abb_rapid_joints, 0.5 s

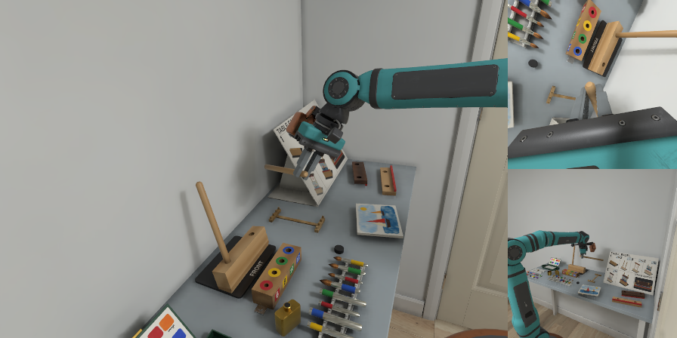R joints 7 -11 106 22 64 35, 633 8 230, 39 29 -87, 64 59 49, 14. Camera 356 695 588, 47 -78 -42, -87 -48 -8
MoveAbsJ [6.7,-10.5,105.9,21.9,64.1,35.3], vmax, fine, tool0;
g_MoveTo 14.3;

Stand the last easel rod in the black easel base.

MoveAbsJ [7.0,-6.3,100.0,31.0,66.7,54.2], vmax, fine, tool0;
g_MoveTo 0.3;
